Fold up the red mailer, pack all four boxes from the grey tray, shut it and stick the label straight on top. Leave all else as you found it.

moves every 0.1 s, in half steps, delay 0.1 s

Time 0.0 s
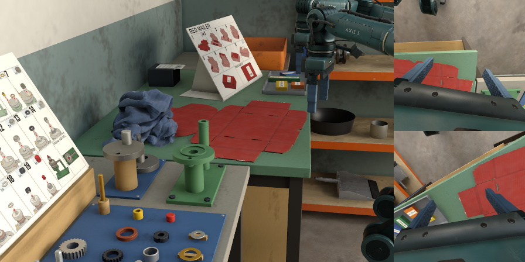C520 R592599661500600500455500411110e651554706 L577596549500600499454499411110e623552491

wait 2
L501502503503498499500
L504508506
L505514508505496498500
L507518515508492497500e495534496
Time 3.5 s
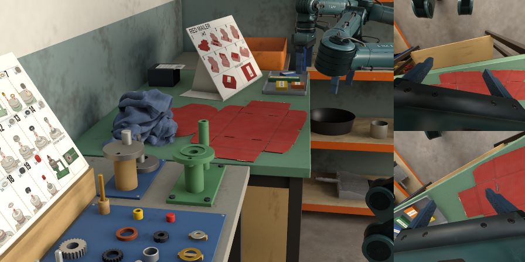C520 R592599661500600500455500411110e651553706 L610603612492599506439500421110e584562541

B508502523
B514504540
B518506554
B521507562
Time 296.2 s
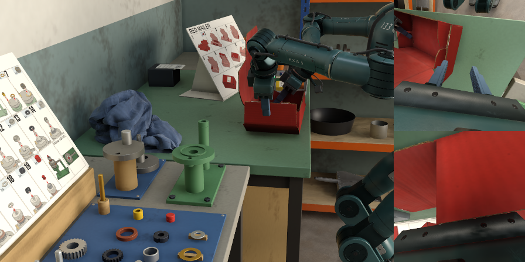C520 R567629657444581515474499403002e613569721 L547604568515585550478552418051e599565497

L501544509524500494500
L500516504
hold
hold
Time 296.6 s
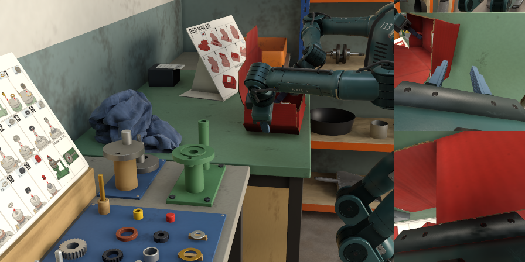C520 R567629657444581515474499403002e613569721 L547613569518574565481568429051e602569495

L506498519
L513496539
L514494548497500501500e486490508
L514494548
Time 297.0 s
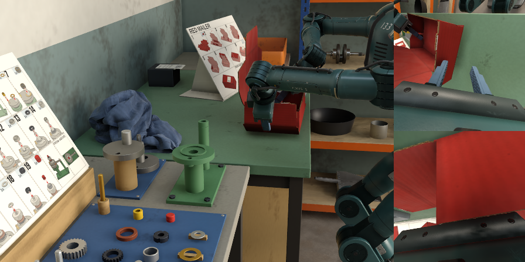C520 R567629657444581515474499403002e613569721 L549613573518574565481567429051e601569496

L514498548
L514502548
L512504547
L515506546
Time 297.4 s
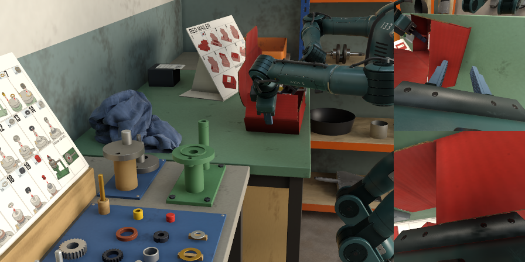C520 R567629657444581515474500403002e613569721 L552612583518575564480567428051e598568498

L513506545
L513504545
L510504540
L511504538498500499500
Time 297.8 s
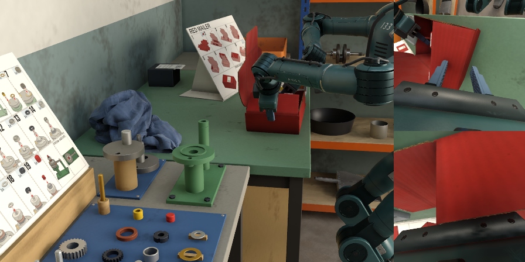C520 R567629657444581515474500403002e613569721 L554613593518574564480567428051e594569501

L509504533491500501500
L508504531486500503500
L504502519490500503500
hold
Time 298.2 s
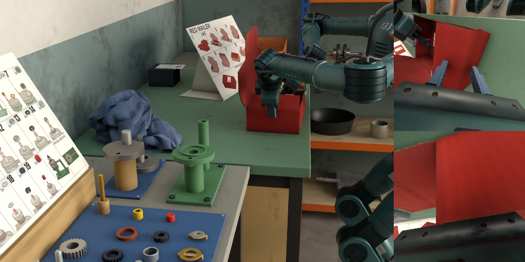C520 R567629657444581515474500404002e613569721 L556613600517578560480562425051e590568505

L499502502
hold
hold
hold
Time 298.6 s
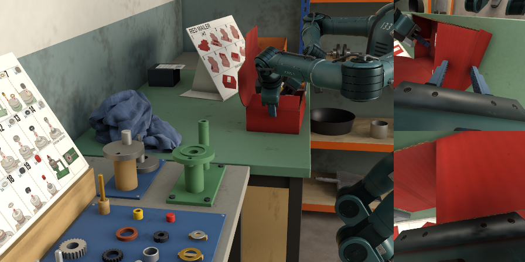C520 R567629657444581515474500404002e613569721 L557613601516579559479562424050e589568506

L499504502493500502504
L500508504485500505500
L500512504478500507500
L500514504476500506500e480478525
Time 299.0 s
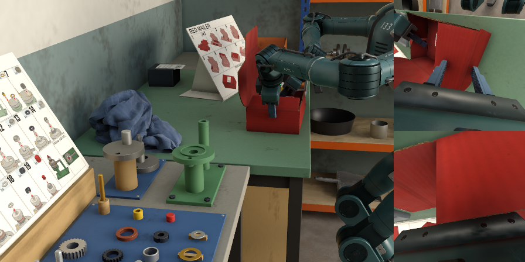C520 R567629657444581515474500404002e613569721 L557614601514583554478556420055e588567507

L499512504476500506500
L499510504476500508500
L499512504476500508497
L497514501473500509500
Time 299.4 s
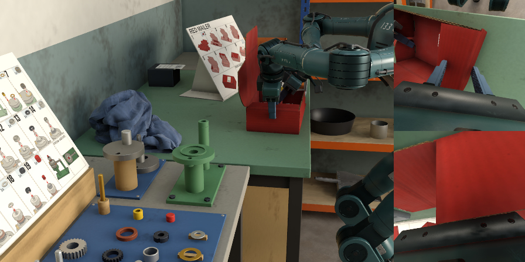C520 R567629657444581515474500404002e613569721 L557616602510592538476539411054e583563512

L498514499472500511500
L498516499472498511500
L497520501475498514500
L497522501477498517500
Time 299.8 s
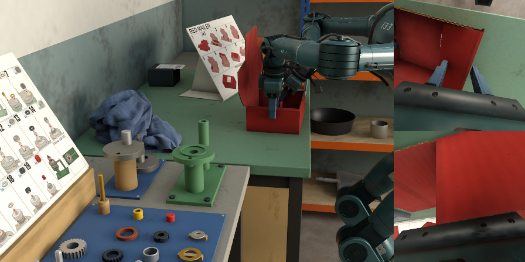C520 R567629657444581515474500404002e613569721 L556618602502598520474520405051e579559519

L496520499478498519500
L496518499480498520500
L496512499484500515500
hold
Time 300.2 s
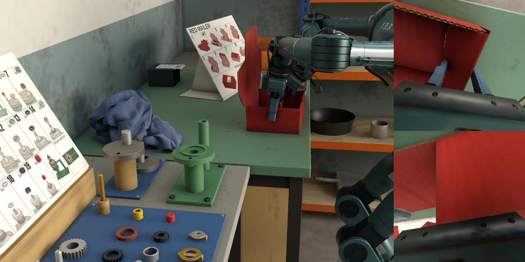C520 R567629657444581515474500404002e613569721 L556621602488599505474502404052e576557525

hold
L488522491506500519491
L480536486510500540500e514512469
L481538482512498543500
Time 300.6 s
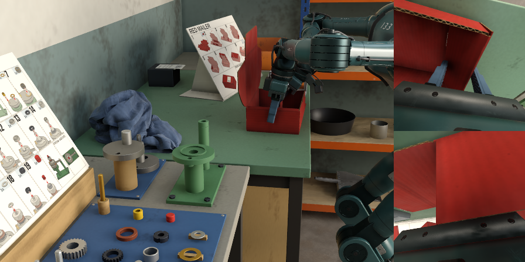C520 R567629657443581515474500404002e613569721 L555624601477597506473500404047e576557525

L489532485510500536460
L495522490507500522460
L498510495502500507466
hold
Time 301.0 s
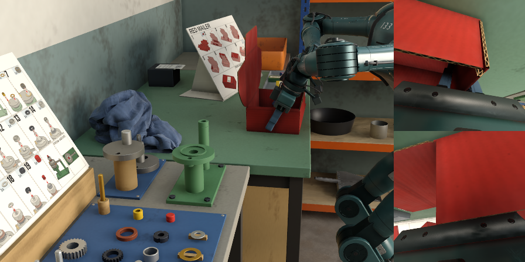C520 R567629657443581515474500403002e613569721 L553628599456589513473501404022e579561520

hold
hold
hold
hold
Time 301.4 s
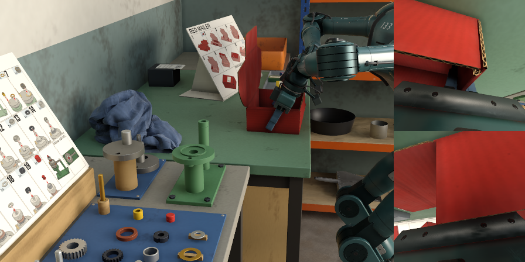C520 R567629657443581515474500403002e613569721 L553629599456589512473500404010e579561519

L497504497
L495504496
hold
L496510494
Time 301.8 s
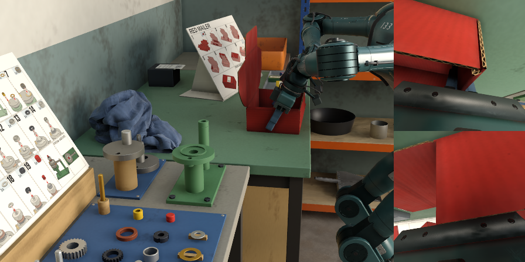C520 R567629657443581515474500403002e613569721 L553629599456589512473500404009e579561519

L496518494500498500506
L496528494
L496538494
L498540495
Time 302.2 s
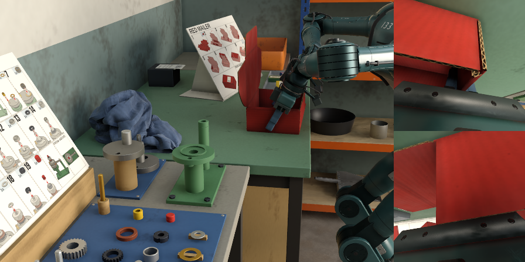C520 R567629657443581515474500403002e613569721 L553629599456589512473500404009e579561519

hold
hold
hold
hold
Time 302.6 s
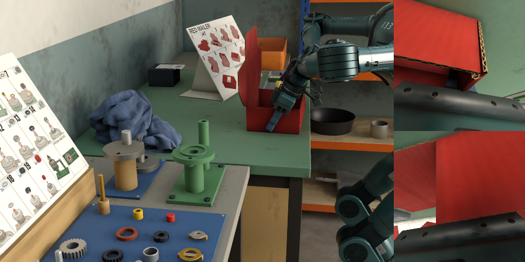C520 R567629657443581515474500403002e613569721 L553629599456589512473500404009e579561519

hold
hold
R496502500500500500500
hold
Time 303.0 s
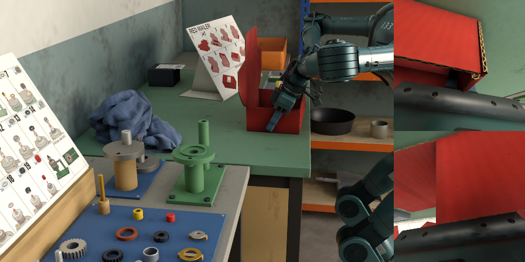C520 R567629657443581515474500403002e613569721 L553629599456589512473500404009e579561519

hold
hold
hold
hold
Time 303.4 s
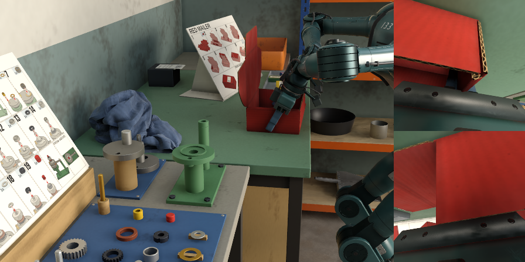C520 R567629657443581515474500403002e613569721 L553629599456589512473500404009e579561519

hold
hold
hold
R496502499500500500510 L496536494500500500510
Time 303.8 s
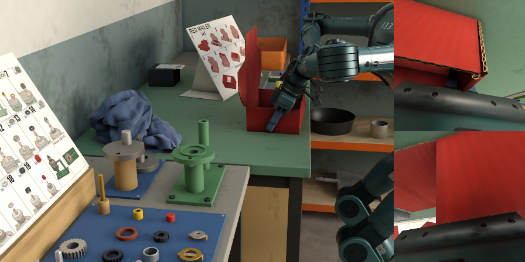C520 R567629657443581515474500403002e613569721 L553629599456589512474500404009e579561519

R496502499500500500507 L493538495500500500504
L491538495499500502500
R498504499 L489534496
L487534495500498506500
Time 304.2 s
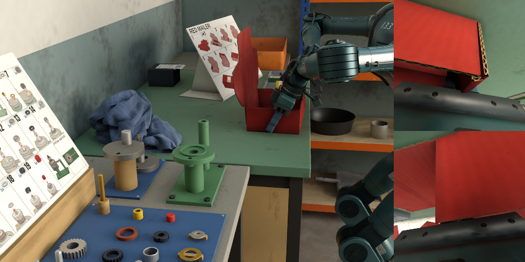C520 R567629657443581515474500403009e613569721 L553630598457589512473500404013e579562519

L486534497
L486536497500498506487
hold
R496504500
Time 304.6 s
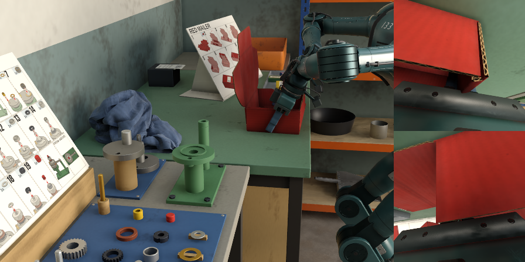C520 R567629657443581515474500403009e613569721 L553630598456589512473500404009e579562519

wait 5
R496504500500500500491 L486536497500500504506
hold
hold
hold
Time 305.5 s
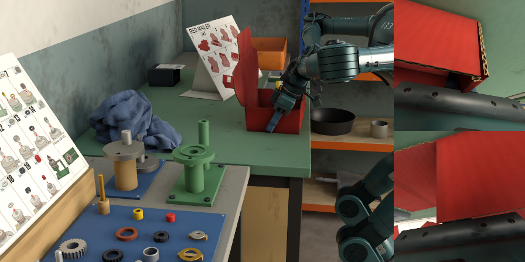C520 R567629657443581515474500403003e613569721 L553630598456589512473500404009e579562519

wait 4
R496504500501500498510 L489536496500498504510
R496504500501500498507
L491538496
L493538497500500506500
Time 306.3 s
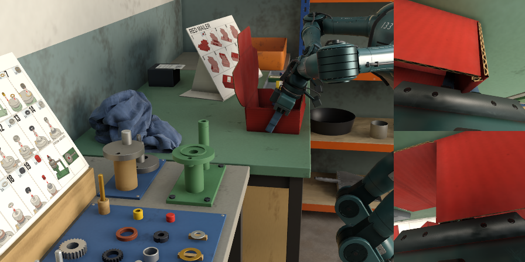C520 R567629657444581515474500403009e613569721 L553630598456589512474500404019e579562519

hold
L493538495500500506490
hold
hold
hold
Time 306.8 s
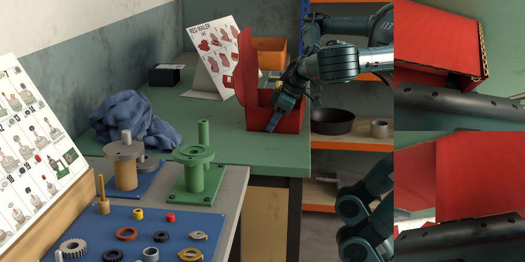C520 R567629657444581515474500403009e613569721 L553630599456589512473500404010e579562519

hold
hold
hold
hold
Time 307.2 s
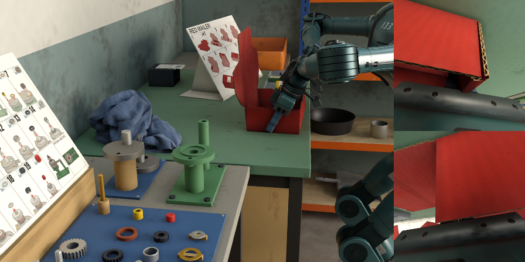C520 R567629657444581515474500403009e613569721 L553630599456589512473500404010e579562519

R496504499499500502500
hold
hold
hold
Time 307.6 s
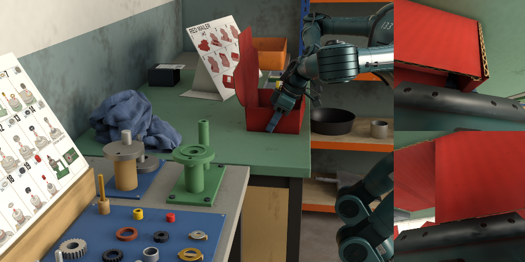C520 R566629657443581515474499403009e613569721 L553630599456589512473500404010e579562519

hold
hold
hold
hold
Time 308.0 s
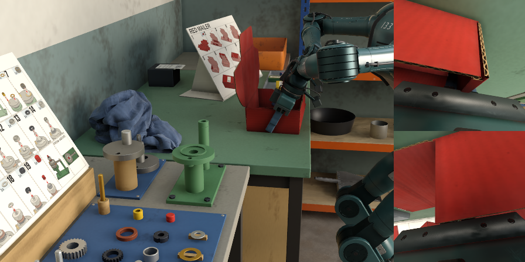C520 R567629657443581515474499403009e613569721 L553630599456589512473500404010e579562519

hold
R496508499500500500515 L493528495500498504495
R498510499 L495522496500498504495
R507498498 L496512499500500504495
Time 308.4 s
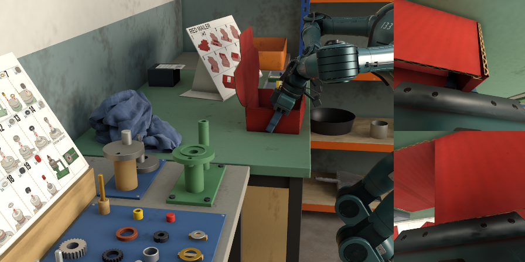C520 R566629657443581515474499403018e613569721 L553630598457590512473500404010e579562519

R519482496 L496506499
R534454489 L496504499
R548432486
R555424485
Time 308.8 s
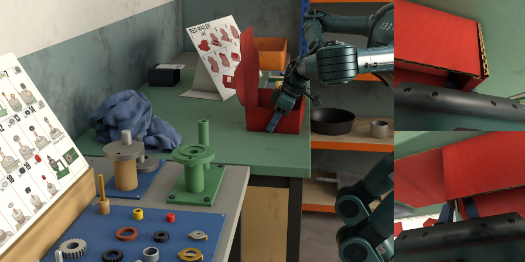C520 R572622655443581515474499403024e613567721 L553630598457589512473500404009e579562519

R548430491500500496476 L496506499
R523460524495500474500 L492506493
R498492561488500453500 L488506487
R485508578482502440500 L487506484
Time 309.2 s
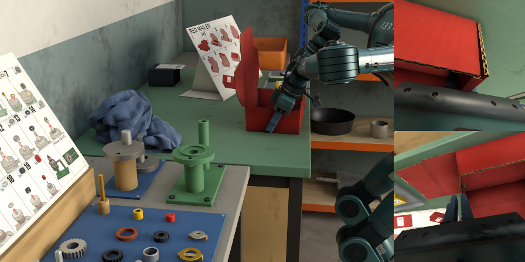C520 R580610658453587513474500403004e615559723 L552630598457589512474500404009e579562519

R487510580482500440500 L486506482
R492516583485500449500 L486506482
R500526585488500459500 L487506484
R510540587492500476500 L490512488
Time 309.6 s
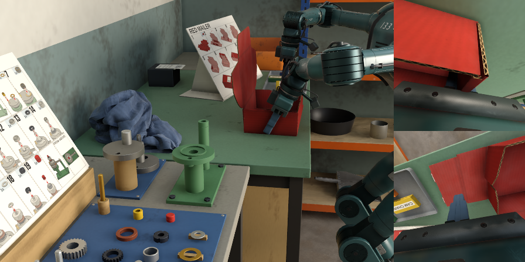C520 R577613675492600501473499404000e627561733 L550630594457589512474500403009e581562516

R517554584497500490500 L494518493
R515564563 L495520496
R507564537503500499500
R503540514 L495520496500500504500
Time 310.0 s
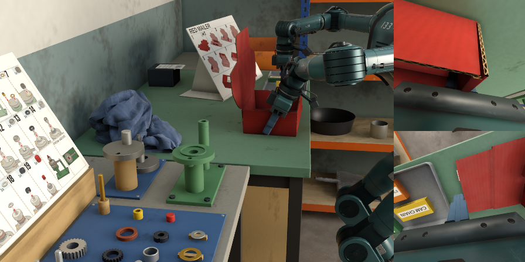C520 R580625691500600499473499404000e637567740 L550630594457590511474500403009e582562515

R500514504
R498502499
hold
hold
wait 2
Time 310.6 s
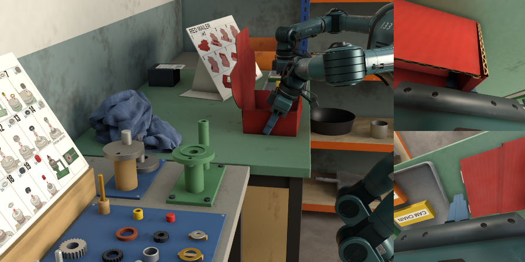C520 R581628692500600500473500404000e638569740 L550630594457590511474500403009e581562515

R498498499
hold
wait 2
R496516499
R495530496
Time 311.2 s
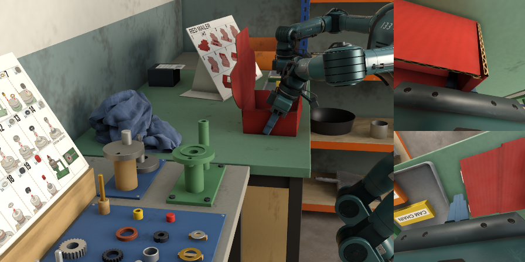C520 R581628692500600500473499404000e638569740 L550630594457590511474500403009e581562515

R495528496501498498500
R496516499
R497508497
R497504492
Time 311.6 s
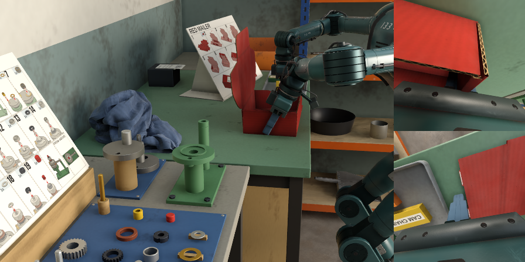C520 R580632691500600500474500403000e637571740 L550630594457590511474500403009e581562515

R496504488
R495502485
R495494490
R498484495496500500500
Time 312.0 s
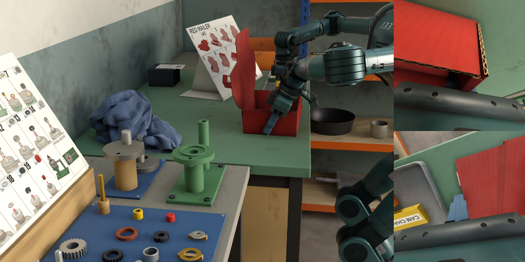C520 R580632690500600500474500403000e636571739 L550630594457590511474500403009e582562515

R497474490478500507500
R497468486459500512500
R494466476445500515500
R491468467440498516500e559510520
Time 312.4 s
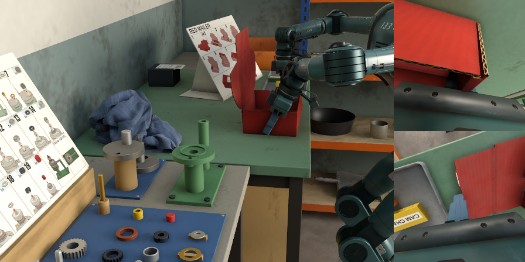C520 R579627689496599485474485405000e641571742 L550630594457590511474500403009e582562515

R487472455447500516500e542506514
R483478444457500512500 Le499508502
R482486440474500507500
R483494444490500503500
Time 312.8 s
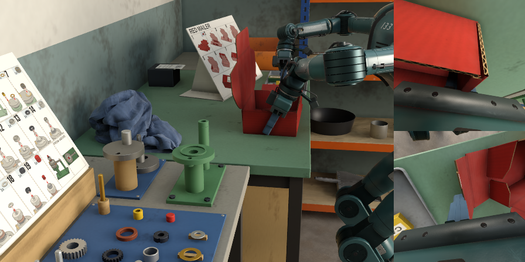C520 R577621681487586451478449417000e650572745 L550630593457590511474500403009e582562515

R488508463512500496500
R492522476531498491500
R498532493555500485500
R502534505567500481500
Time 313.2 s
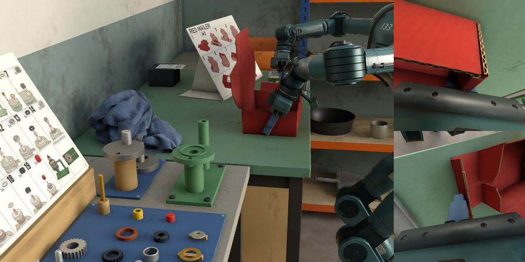C520 R575622673489590457477455413000e642572742 L550630593457590511474499403009e582562515

R500522506548500486500
hold
hold
hold
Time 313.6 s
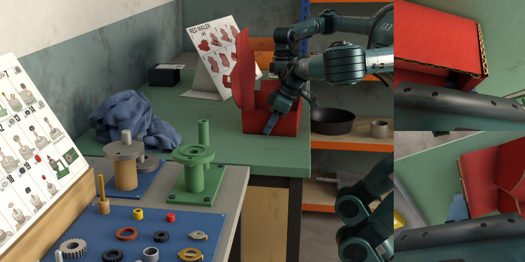C520 R576627674497599488475487404000e629569735 L550630593457590511474499403009e582562515

hold
R496518499514502497500
R495534496526502495500
R495530490519500494500
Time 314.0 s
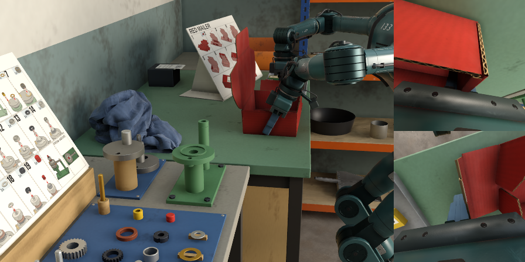C520 R576628675498600491474491404000e628569734 L550630593457590511474499403009e582562515

R496518488
R496510488503500499500
R495506490
R495496490
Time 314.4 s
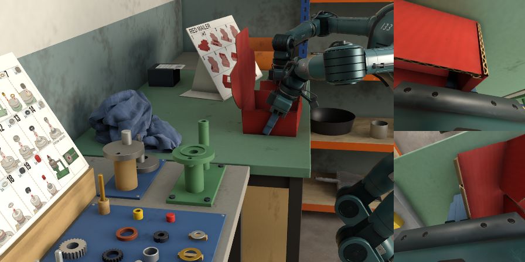C520 R575632673500600500474500404000e622570730 L550630593457590511474499403009e582562515

R497486492
R495476490497498501500
R496470488493500502500
R494466483479500505500
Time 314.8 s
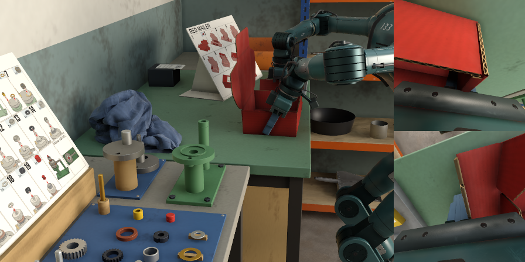C520 R575629672500600500474500404000e622568730 L550630593457590511474499403009e582562515

R493466478464500510500e538498529
R492470476451498516500
R492472471442498517500
R489476466443500515500
